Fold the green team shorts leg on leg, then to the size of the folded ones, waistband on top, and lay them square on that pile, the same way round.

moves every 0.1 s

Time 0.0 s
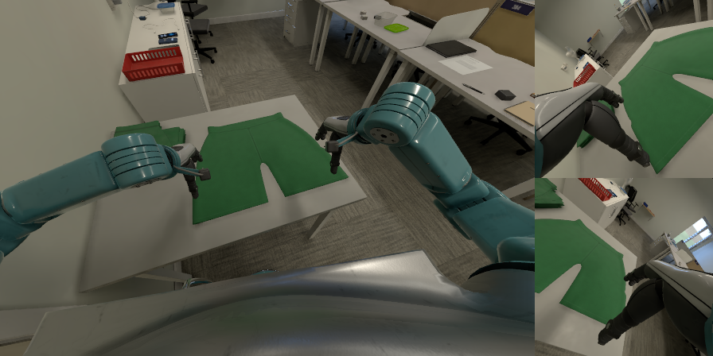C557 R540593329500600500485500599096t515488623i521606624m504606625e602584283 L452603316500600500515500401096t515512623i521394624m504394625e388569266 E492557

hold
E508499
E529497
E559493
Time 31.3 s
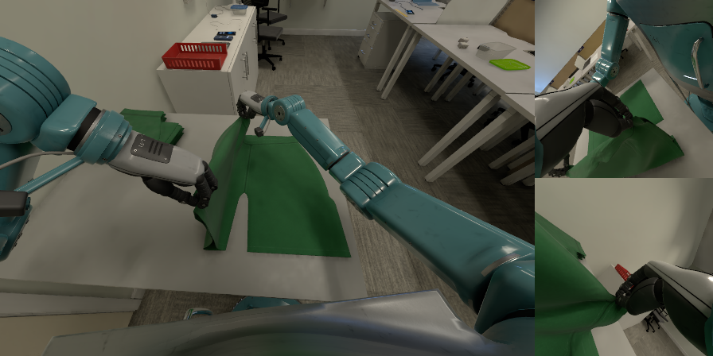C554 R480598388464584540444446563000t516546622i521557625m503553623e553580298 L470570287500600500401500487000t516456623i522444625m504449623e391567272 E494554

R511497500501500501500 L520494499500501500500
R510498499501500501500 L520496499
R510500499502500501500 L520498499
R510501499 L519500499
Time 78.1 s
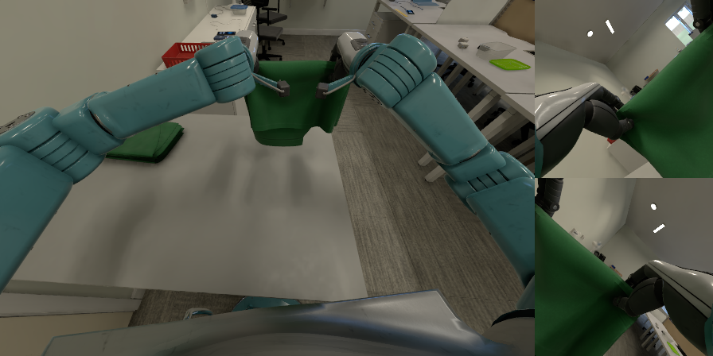C554 R540553365501579562501438579001t519542623i521560626m503557625e599568293 L490553368501579561499562421001t518458622i522440626m503443624e421548295 E494554

R489499508 L489498508501500500500
R486498509501499500500 L486498511
R484498510502499500500e488497508 L484498512502499500500
R484497511 L484498512
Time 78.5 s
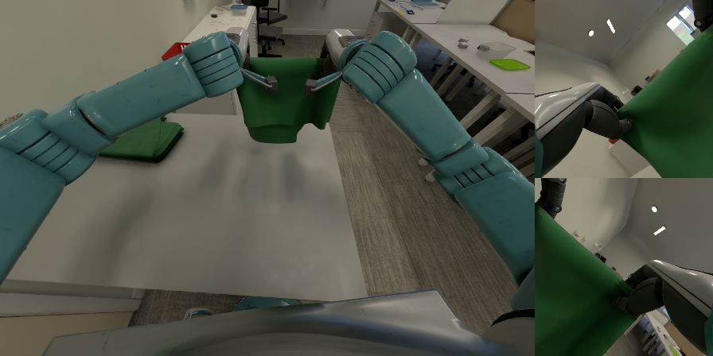C554 R535553369500578562500438578001t519542623i521560626m503556625e594568296 L484553372501578563499563422001t518458622i522440626m503443624e418548294 E494554

R484497511501499500500 L484497512
R484498511501499500500 L483497512501500500500e490496497
R484498512502499500500 L483498512e490496497
R484498511 L484498512502499500500e492498497
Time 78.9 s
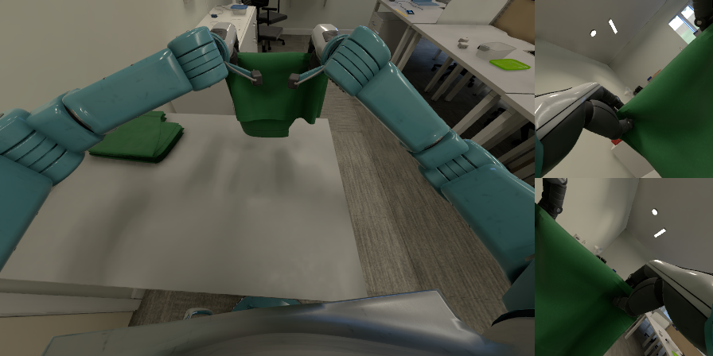C554 R528552374500577564499436577001t519542623i521560626m503556625e587567300 L477552377500577564499564423001t518458622i522440626m503443624e414547293 E494554

R484498511501499501500 L484498512
R484497511502499501500 L484497512
R484498511 L483498512501500500500
R484498511502499500500 L484498512
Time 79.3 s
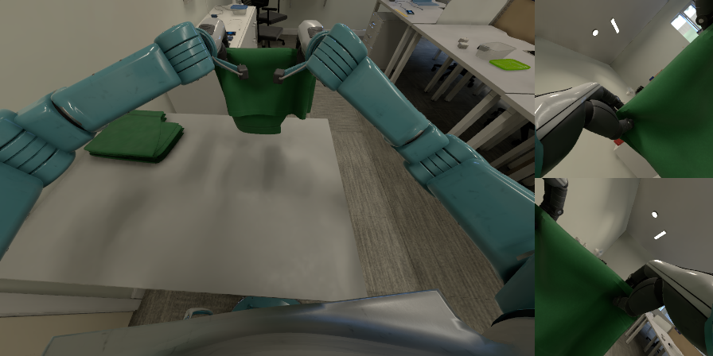C554 R521551379498576565499435576001t519542623i521560626m503556625e581566302 L470551383500576565500565424001t518458622i522440626m503443624e411547292 E494554

R484498511 L484498512502499500500
R484497511501499500500 L484497512
R484497511501499500500 L484498512
R484498511502499500500 L484498512501500499500
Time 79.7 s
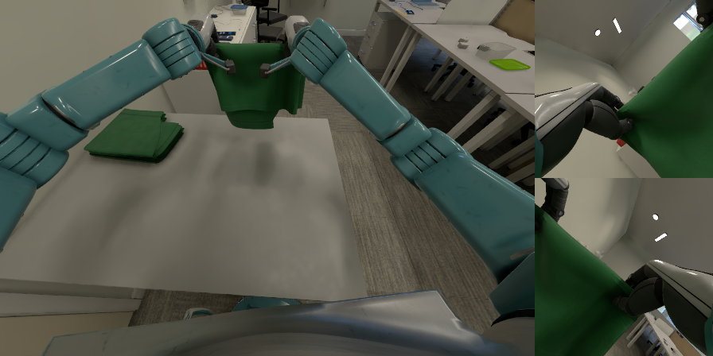C554 R514551384498575566497434575001t519542623i521560626m503556625e574564305 L464551388499575566500566425001t518458622i522440626m503443624e409547291 E494554

R484498511 L484498512
R484498511501499500500 L483498512502500500500
R484498511501499500500 L483497512
R484497511502499500500 L484498512501499500500
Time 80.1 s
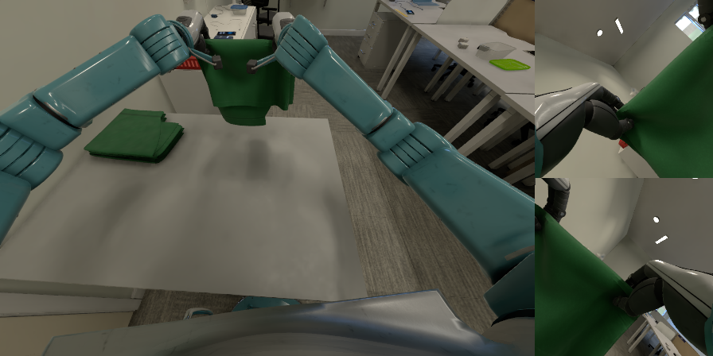C554 R507550389497574567496433574001t519542623i521560626m503556625e567563306 L456550393500574567501567426001t518458622i522440626m503443624e408547290 E494554

R484497511 L484498512501499500500e498495500
R484498511502499501500e486492504 L485498512502500500500
R484498511 L484497513
R484497511501499500500 L484497512501499500500
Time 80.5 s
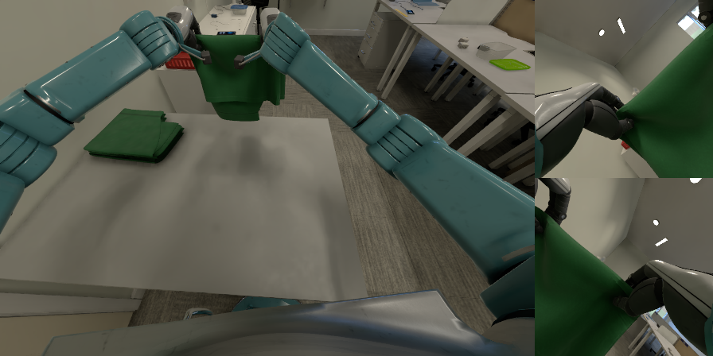C554 R500549394496573568496432573001t519542623i521560626m503556625e561559308 L450549399500573568501568427001t518458622i522440626m503443624e407545290 E494554

R483498511501499500500 L484497512501499500500
R484498511502499500500 L484498512
R484498511 L484498512502500500500
R484497511502499500500 L484497512
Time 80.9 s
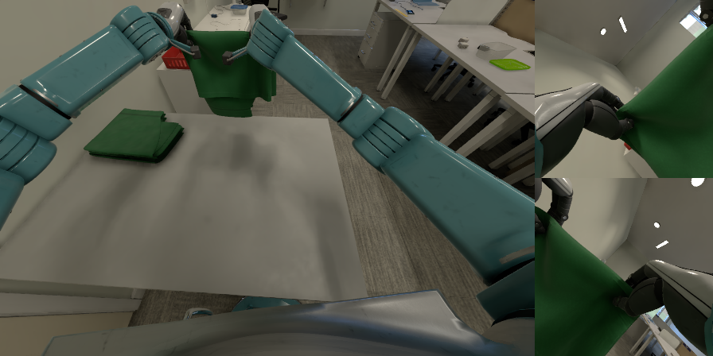C554 R493548399495572569495431572001t519542623i521560626m503556625e553556308 L443548404499572569501569428001t518458622i522440626m503443624e408544291 E494554

R484497510 L483498512502499500500
R484498511501499500500 L483498512
R484498511501499500500e483485499 L484498512
R484498511502499500500e484481500 L484497512501499500500
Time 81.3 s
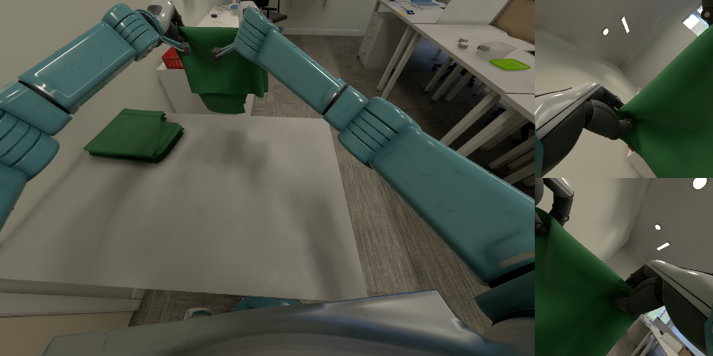C554 R486548404494571570494430571001t519542623i521560626m503556625e545551308 L436547410499571570502570429001t518458622i522440626m503443624e410543292 E494554

R485497510502499501500e483480500 L484497512502499500500
R486498510e482481497 L485498511
R487498509501499500500e481483496 L487498509
R491498506e484487496 L491499507501500500500
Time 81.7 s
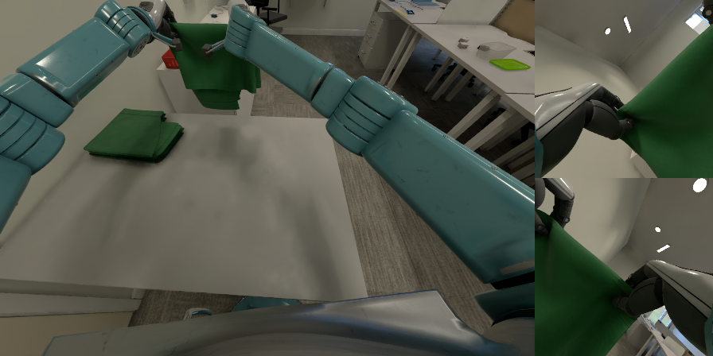C554 R480547408493570571493429570001t519542623i521560626m503556625e537543307 L430546414498570571502571430001t518458622i522440626m503443624e413540293 E494554

R494498504e488491496 L493498505
R497498502e494494497
hold
L500500500
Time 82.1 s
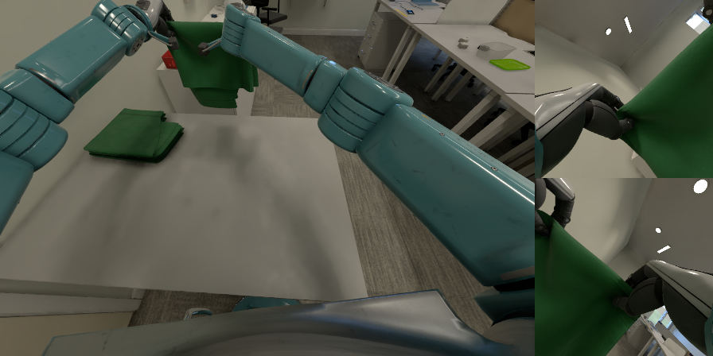C554 R478546410493570571493428569001t519542623i521560626m503556625e533540306 L428546416498569572502572431001t518458622i522440626m503443624e414539294 E494554

hold
hold
hold
hold
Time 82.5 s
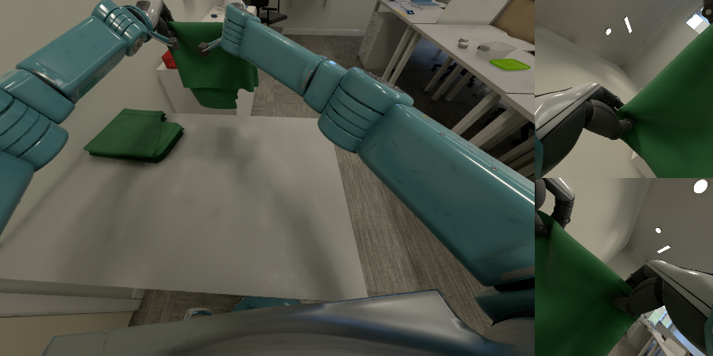C554 R478546410493570571493428569001t519542623i521560626m503556625e533540306 L428546416498569572502572431001t518458622i522440626m503443624e414540294 E494554

hold
hold
hold
hold
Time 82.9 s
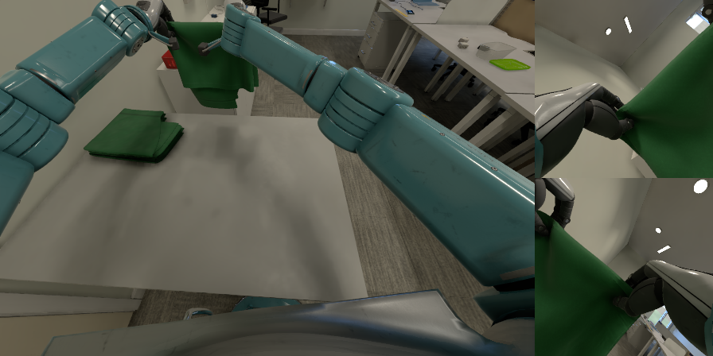C554 R478546410493570571493428569001t519542623i521560626m503556625e533540306 L428546416498569572502572431001t518458622i522440626m503443624e414540294 E494554

L500500500e502505501
Le504510501
Le506512502
L500499500e507512502
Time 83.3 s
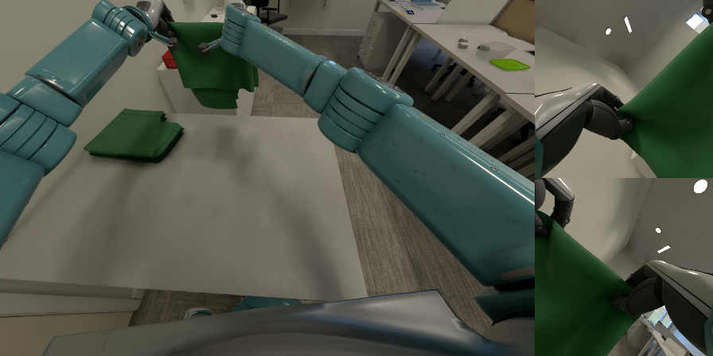C554 R478546410493570571493428569001t519542623i521560626m503556625e533540306 L428546416498569572502572431001t518458622i522440626m503443624e416543294 E494554

Le508512502
Le509512502
Le510511502
Le510510502
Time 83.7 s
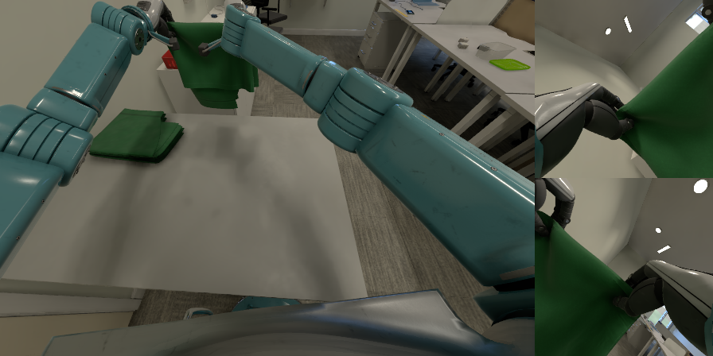C554 R478547410493570571493428569001t519542623i521560626m503556625e533540306 L428546416498570572502572430001t518458622i522440626m503443624e419548295 E494554

Le511509502
Le512509502
Le513508502
Le513506502
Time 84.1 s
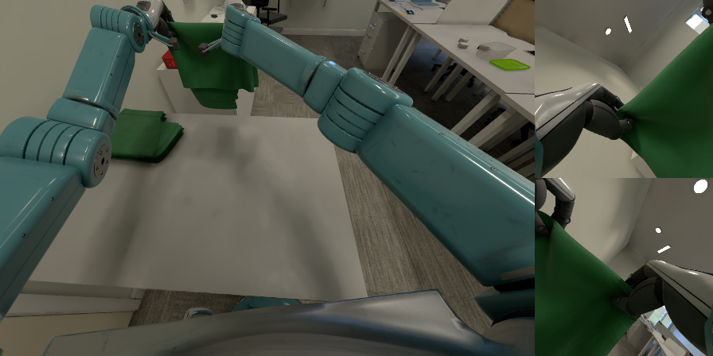C554 R478547410493570571493428570001t519542623i521560626m503556625e533540306 L428546416498570572502572431001t518458622i522440626m503443624e424552296 E494554

hold
hold
hold
hold
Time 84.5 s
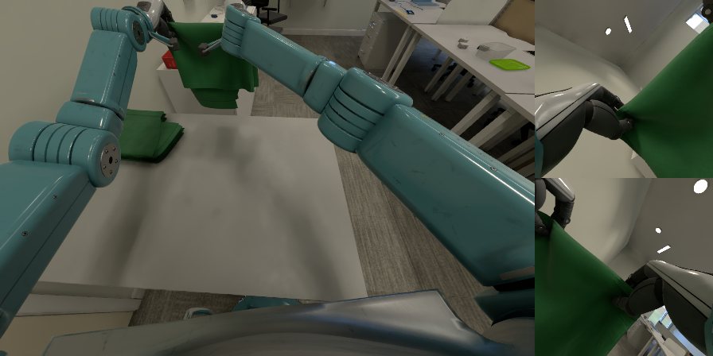C554 R478547410493570571493428569001t519542623i521560626m503556625e533540306 L428547416498570572502572431001t518458622i522440626m503443624e426552296 E494554

hold
hold
hold
B501505500
B503514500
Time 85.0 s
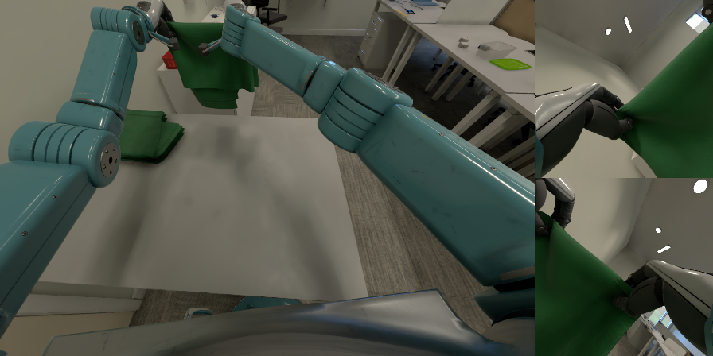C554 R478546410493570571493428569001t519542623i521560626m503556625e533540306 L428546416498569572502572431001t518458622i522440626m503443624e426552296 E494554

B506525501
B509536501
B511546501
B512554502
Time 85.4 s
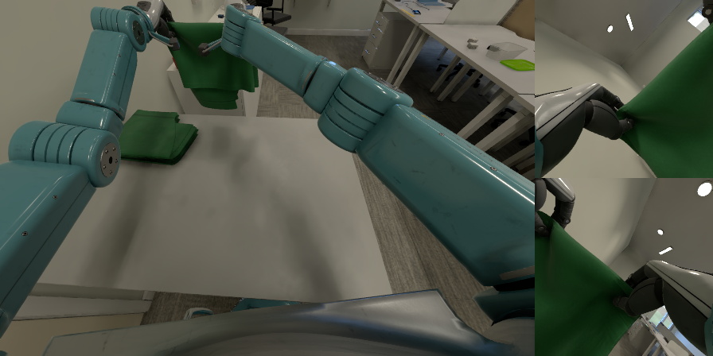C554 R478547410493570571493428570001t519542623i521560626m503556625e536540305 L428546416498569572502572431001t518458622i522440626m503443624e429552295 E494554

B514559502
B515561502
B515562501
L500500500 B514561501
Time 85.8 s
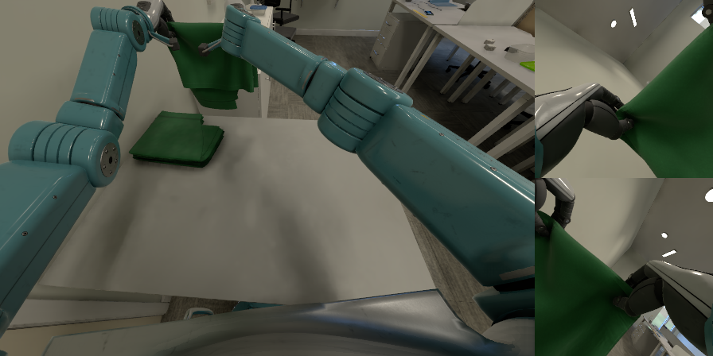C554 R478547410493570571493429570001t519542623i521560626m503556625e537540305 L428547416498569572502572431001t518458622i522440626m503443624e430552295 E494554

B513558502
B512552502
B510544501
B508535501
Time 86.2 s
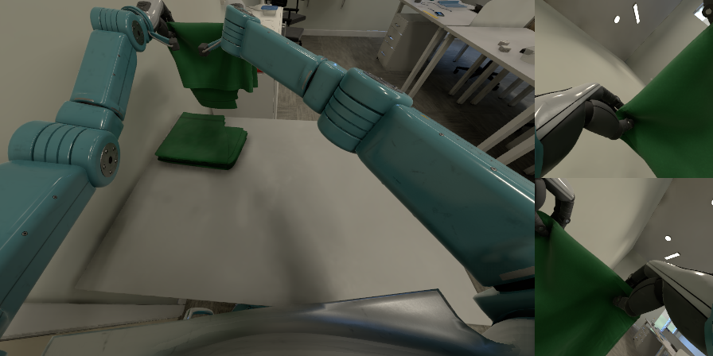C554 R478547410493570571493429570001t519542623i521560626m503556625e536540305 L428547416498569572503572431001t518458622i522440626m503443624e429552295 E494554

B506525501
B504514500
hold
hold
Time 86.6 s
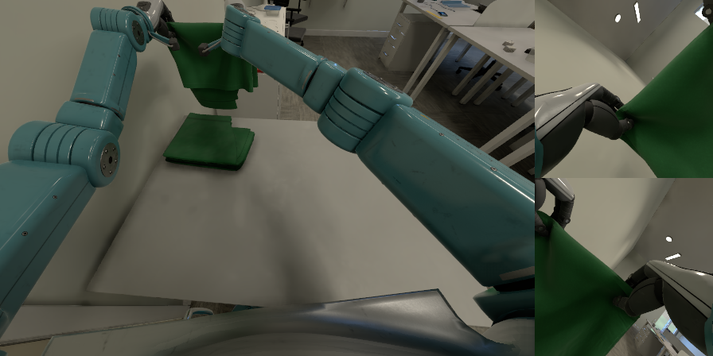C554 R478547410493570571493428570001t519542623i521560626m503556625e533540306 L428547416498569572502572431001t518458622i522440626m503443624e426552296 E494554

hold
hold
hold
hold
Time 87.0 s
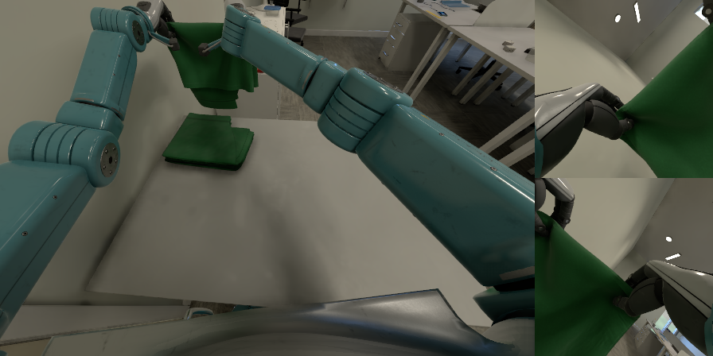C554 R478547410493570571493428569001t519542623i521560626m503556625e533540306 L428547416498569572502572431001t518458622i522440626m503443624e426552296 E494554

hold
hold
hold
hold
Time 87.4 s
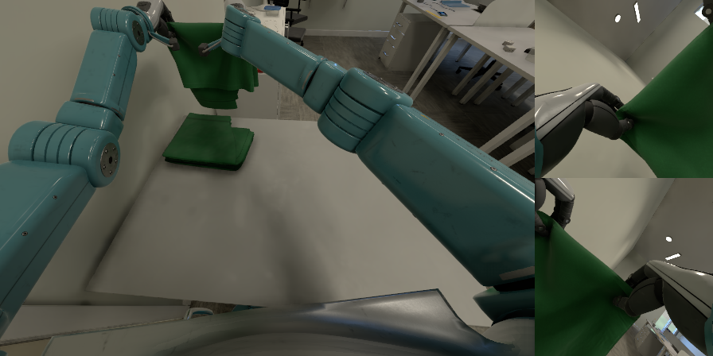C554 R478547410493570571493428569001t519542623i521560626m503556625e533540306 L428547416498569572502572431001t518458622i522440626m503443624e426552296 E494554

hold
hold
hold
hold
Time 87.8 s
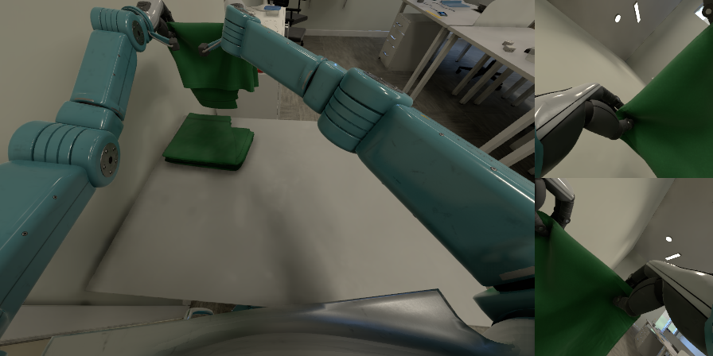C554 R478547410493570571493428569001t519542623i521560626m503556625e533540306 L428547416498569572502572431001t518458622i522440626m503443624e426552296 E494554

hold
hold
hold
hold
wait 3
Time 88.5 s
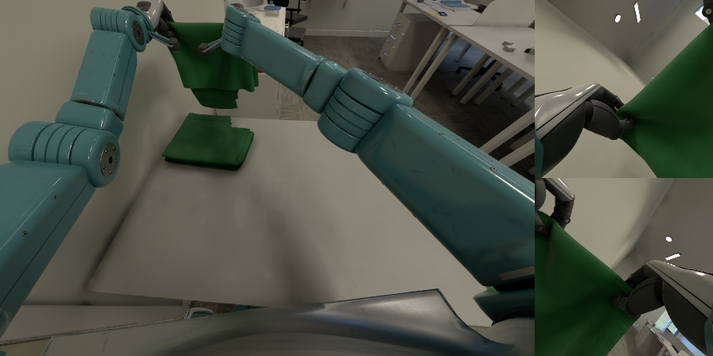C554 R478547410493570571493428569001t519542623i521560626m503556625e533540306 L428547416498569572502572431001t518458622i522440626m503443624e426552296 E494554

hold
B501505500
B504517500
B506527500
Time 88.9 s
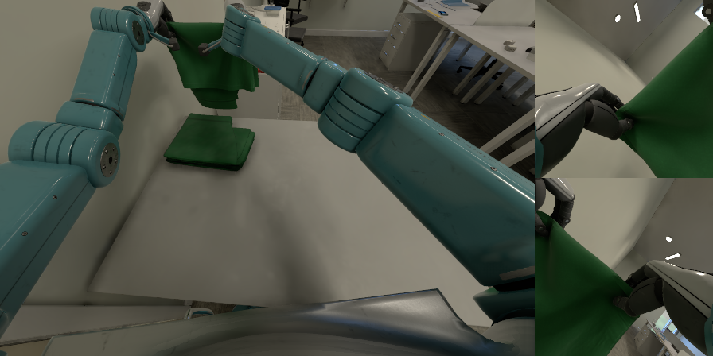C554 R478546410493570571493428569001t519542623i521560626m503556625e532540306 L428546416498569572502572431001t518458622i522440626m503443624e425552296 E494554

B505527500
B503515500
hold
hold
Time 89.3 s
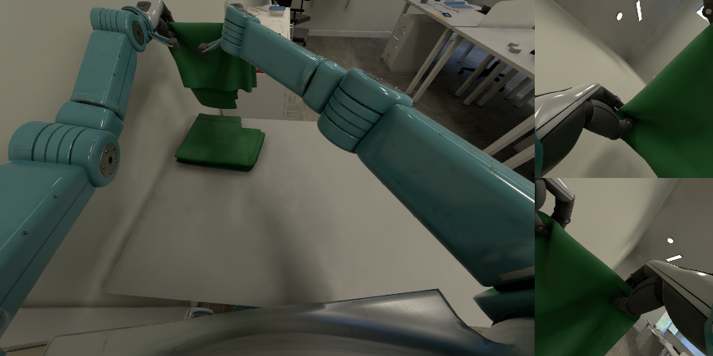C554 R478547410493570571493428569001t519542623i521560626m503556625e533540306 L428547416498569572502572431001t518458622i522440626m503443624e426552296 E494554

hold
hold
hold
hold
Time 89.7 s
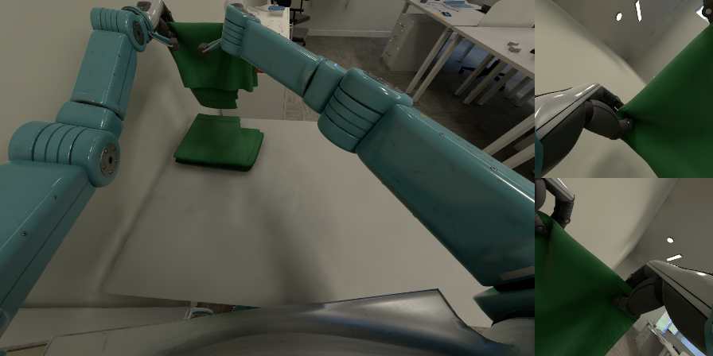C554 R478547410493570571493428569001t519542623i521560626m503556625e533540306 L428547416498569572502572431001t518458622i522440626m503443624e426552296 E494554

hold
hold
hold
hold
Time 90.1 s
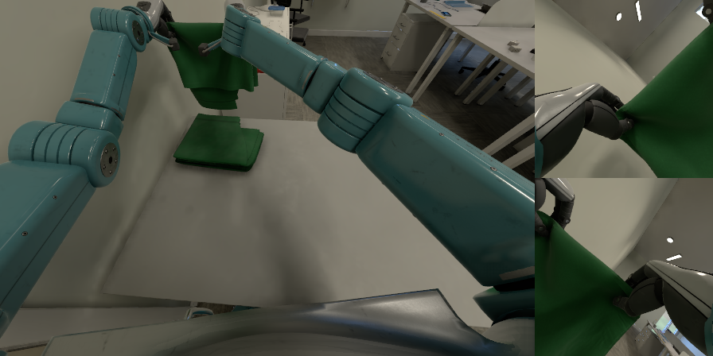C554 R478547410493570571493428569001t519542623i521560626m503556625e533540306 L428547416498569572502572431001t518458622i522440626m503443624e426552296 E494554

hold
hold
hold
R501501501501500500500 L501501501501500500500
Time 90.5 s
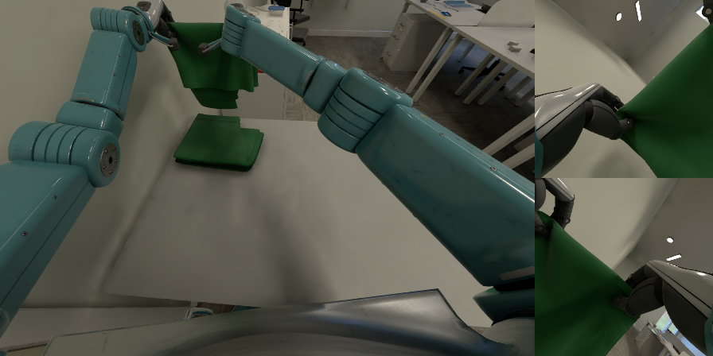C554 R478547410493570571493428569001t519542623i521560626m503556625e533540306 L428547416498569572502572431001t518458622i522440626m503443624e426552296 E494554

R501502502502499500500 L501502502502500500500
R502504503503499501500 L502504503503500500500
R503505505504499501500e504501502 L502505504504500500500
R503506505505498501500e505501502 L503507504505500500500
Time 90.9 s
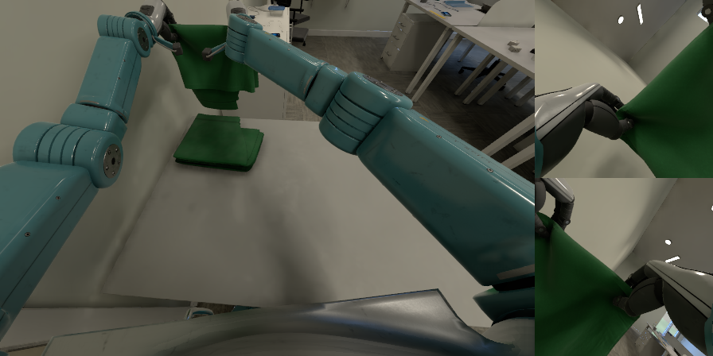C554 R478548411492567574492426567001t519542623i521560626m503556625e534541306 L428548417498567575502575433001t518458622i522440626m503443624e427553296 E494554

R503507505506498501500e505504501 L502508504505500501500
R503508504506498501500e505507501 L502508504505500501500
R503509503505498501500e505507502 L502508503505500500500
R502509502e503506501 L502508501
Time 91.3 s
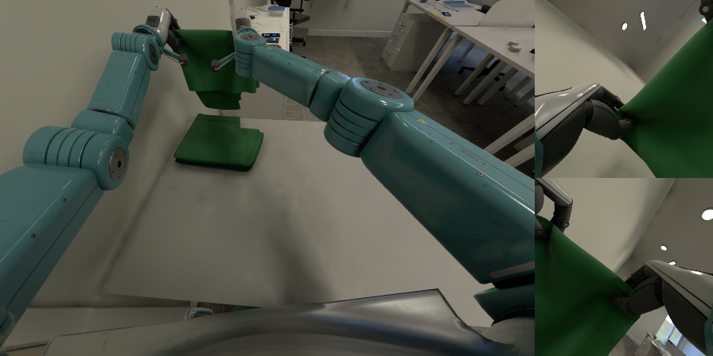C554 R480552413489561579491421560001t519542623i521560626m503556625e537543307 L429552419498561579502579439001t518458622i522440626m503443624e429555296 E494554

R500508500 L501508500
R500508499 L500509500
R501509500 L500509500
R501510500 L501510500
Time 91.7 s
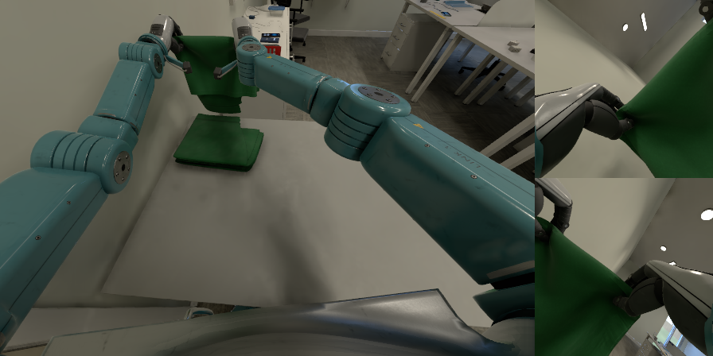C554 R480555414488560579491420560001t519542623i521560626m503556625e537546307 L430556419498561580502580439001t518458622i522440626m503443624e429557295 E494554

R500509500 L501509500
R500510500 L500510500
R500510500 L500510500
R501510500 L500510500
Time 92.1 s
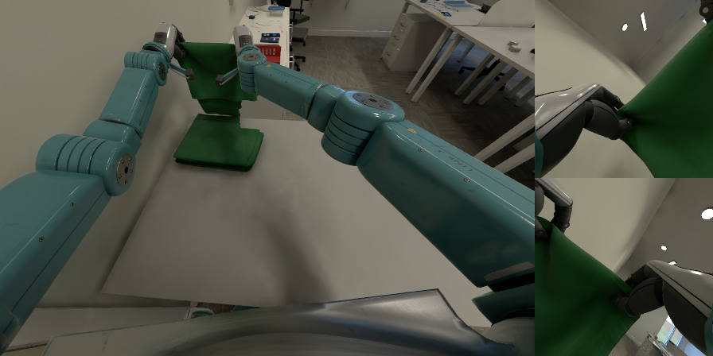C554 R480560414488560579491420560001t519542623i521560626m503556625e536548306 L430560419498560580502580440001t518458622i522440626m503443624e430558295 E494554

R501508500 L500508500
R501506500 L500506500
R500504499 L500504500
L500502500
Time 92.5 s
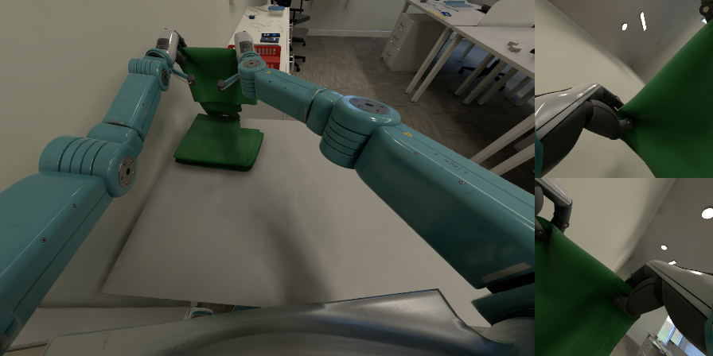C554 R480563414488560579491420560001t519542623i521560626m503556625e535549306 L430563419498561580502580440001t518458622i522440626m503443624e430559295 E494554

hold
hold
hold
R500500500
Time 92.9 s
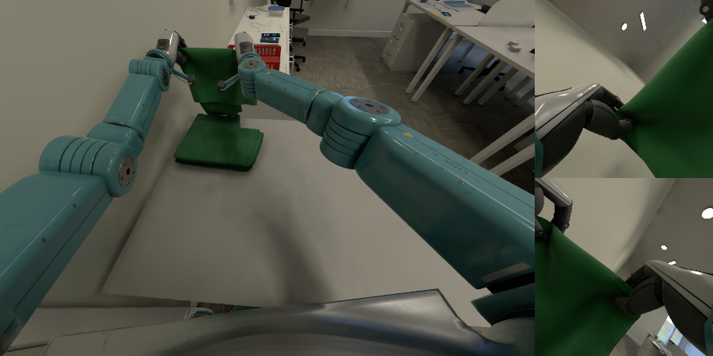C554 R480563414488560579491420560001t519542623i521560626m503556625e535549306 L430563420498561580502580439001t518458622i522440626m503443624e430558295 E494554

hold
L500499499
hold
hold
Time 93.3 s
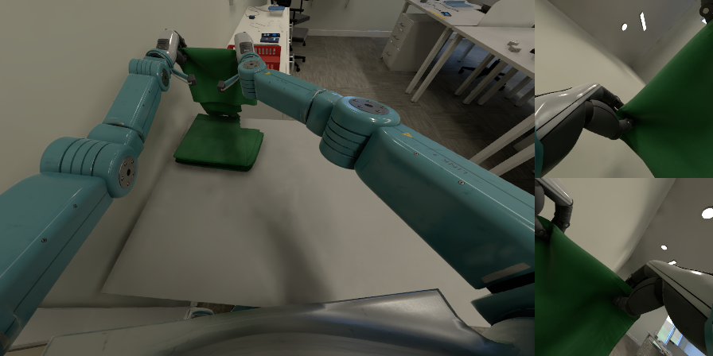C554 R480563414488560579491420560001t519542623i521560626m503556625e535549306 L430563419498560580502580440001t518458622i522440626m503443624e430559295 E494554

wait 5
R500500499 L500500500
R500502499 L500502499
R500504498 L500503498
R500505498 L499505498
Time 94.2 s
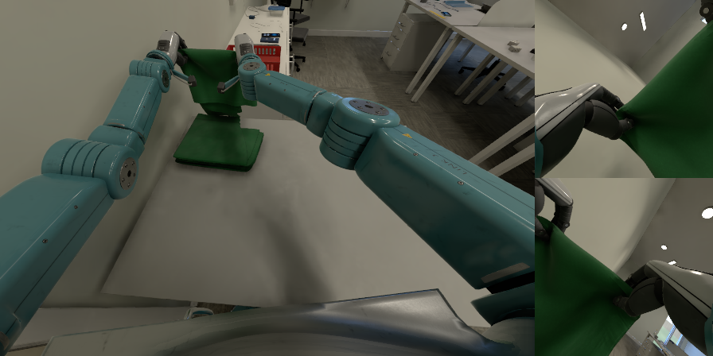C554 R480564413488560579491420560001t519542623i521560626m503556625e536550306 L430564419498561580502580440001t518458622i522440626m503443624e430560295 E494554

R500505498 L499506498
R500506497499501500500 L500507497
R500507496 L500507497499500500500
R500507497 L499507497
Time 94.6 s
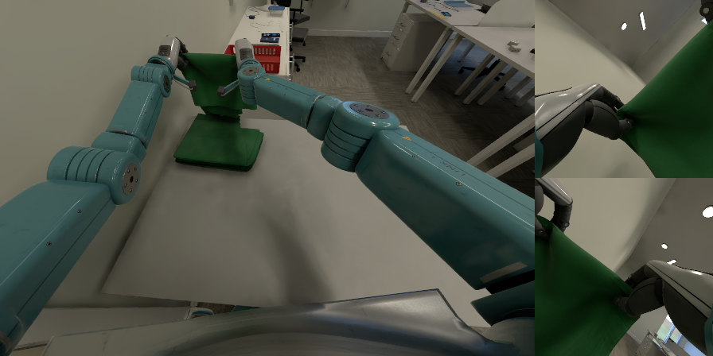C554 R480567412489561578492421561001t519542623i521560626m503556625e537551306 L430567418498561579502579439001t518458622i522440626m503443624e430563294 E494554

R500507497 L499507497
R499507497 L500508497
R500507497499500499500 L500507497499500500500
R500507497 L500507497
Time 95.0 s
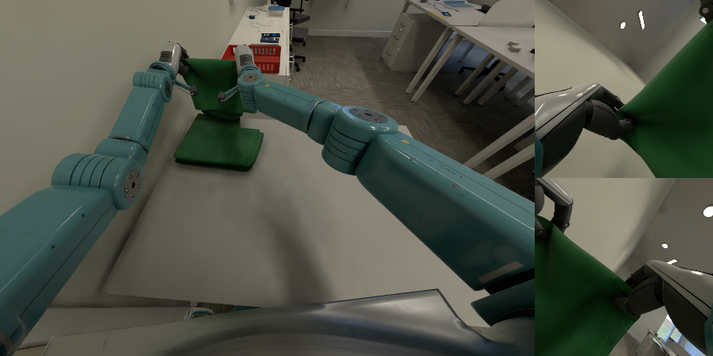C554 R480570411489562578491421561001t519542623i521560626m503556625e537553306 L430570417498562578502579438001t518458622i522440626m503443624e429566292 E494554

R500507497 L499506497
R500507497500501501500 L499507496
R500506497 L500507497
R499505497499500500500 L500506498499500500500
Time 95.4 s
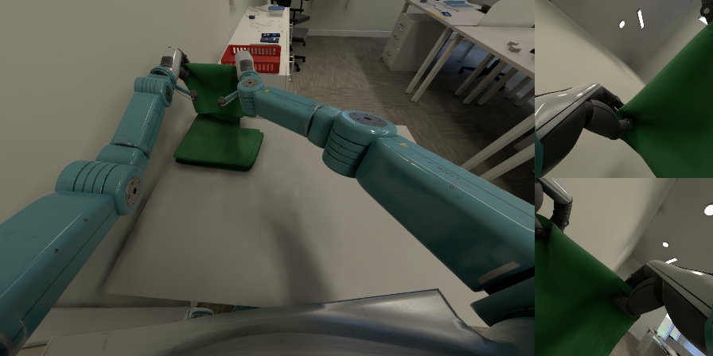C554 R480573410490562577492422562001t519542623i521560626m503556625e538555305 L430573415498562578502578438001t518458622i522440626m503443624e429569291 E494554

R500504498 L500504498
R500503499 L500503498
hold
hold
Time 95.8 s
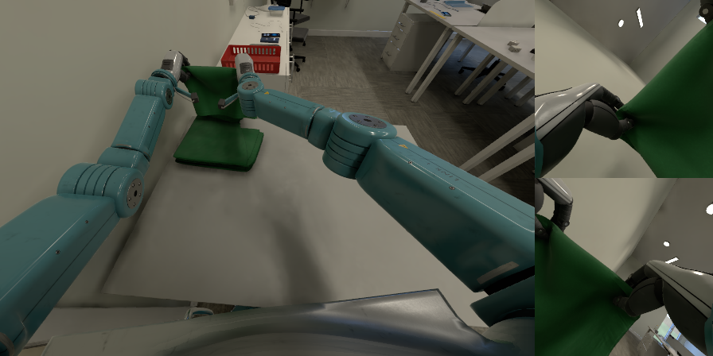C554 R480575409490563577492422563001t519542623i521560626m503556625e538556305 L430575415498563578502578437001t518458622i522440626m503443624e429570291 E494554

hold
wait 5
L500500500
R501501499 L500501499
R500503498500501500500 L500503499
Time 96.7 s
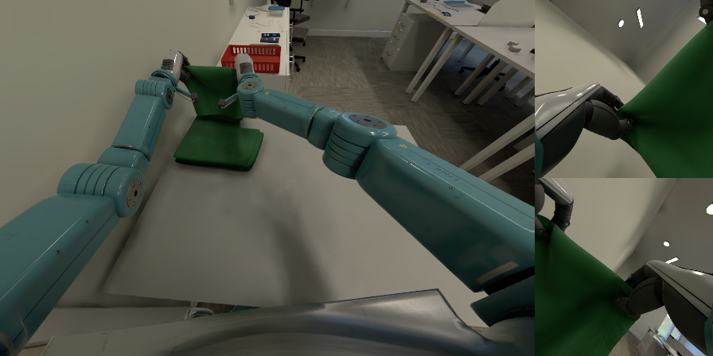C554 R480575409490563577492422563001t519542623i521560626m503556625e538556305 L430575415498563578502578437001t518458622i522440626m503443624e429570291 E494554

R500505497 L499505498
R499506496 L499506497
R500507496500501500500 L499507495499500500500
R500508495499501500500 L500508494
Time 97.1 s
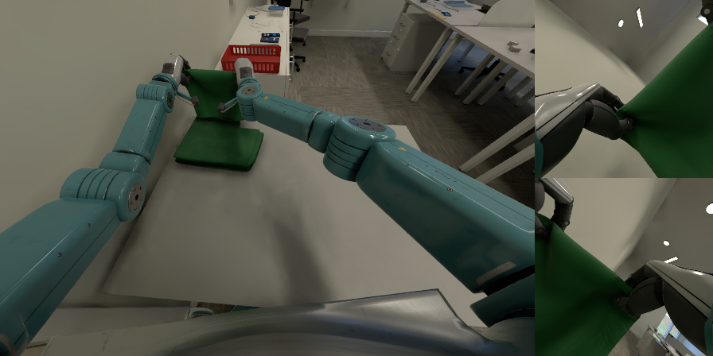C554 R480578408491563577493423563001t519542623i521560626m503556625e538557305 L429577413498564577502577437001t518458622i522440626m503443624e428572289 E494554

R499507494 L500508494
R500507493e506501502 L499508494499500500500
R500506493500501500500e505501501 L500506493
R500505492499501500500 L500505492
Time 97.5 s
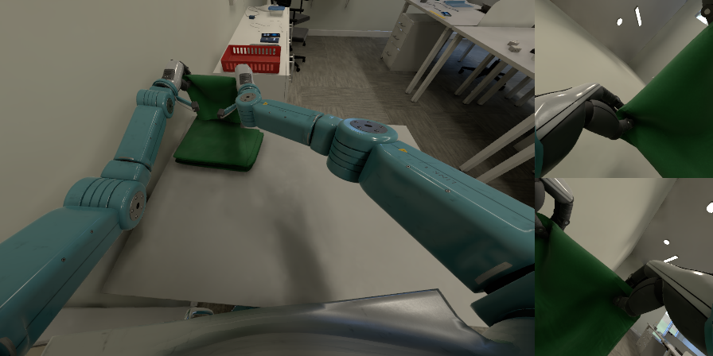C554 R479581405491564576493423564001t519542623i521560626m503556625e540559305 L429580411498564576502577436001t518458622i522440626m503443624e428576287 E494554

R499505491 L499505491
R500504491 L499505491499501500500
R499504491500501500500 L499504490
R499503491 L499504490
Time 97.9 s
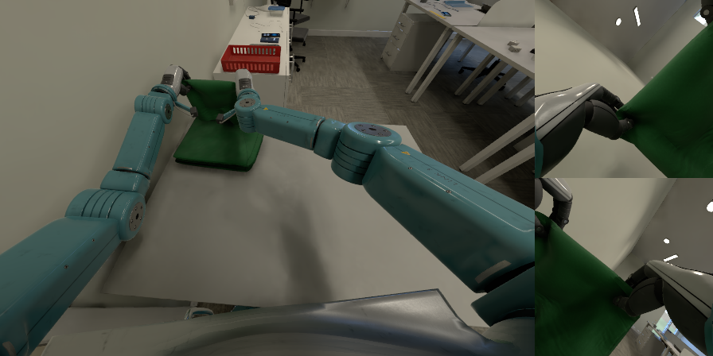C554 R479583401492565576493424565001t519542623i521560626m503556625e543561305 L429582407499565576501576435001t518458622i522440626m503443624e426581284 E494554

R499503490 L499504490
R500504490499500500500 L499504491
R500505490499501500500 L499505491499501500500
R500505491 L499504491
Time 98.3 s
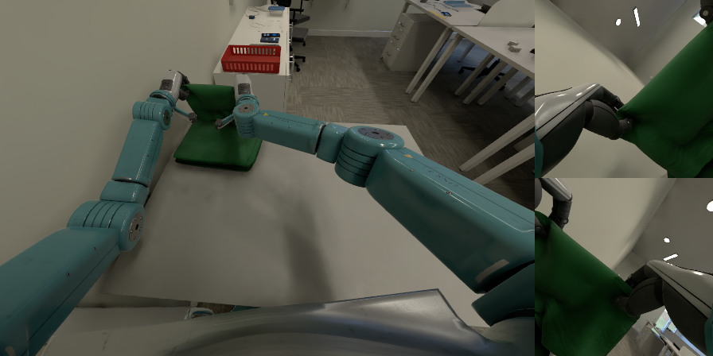C554 R479585397493566575494425565001t519542623i521560626m503556625e545563305 L429584403499565576501576435001t518458622i522440626m503443624e424585280 E494554

R499505491 L500505491
R499505492499501500500 L500505492
R499505492 L499505492499500500500
R499505491 L499505491
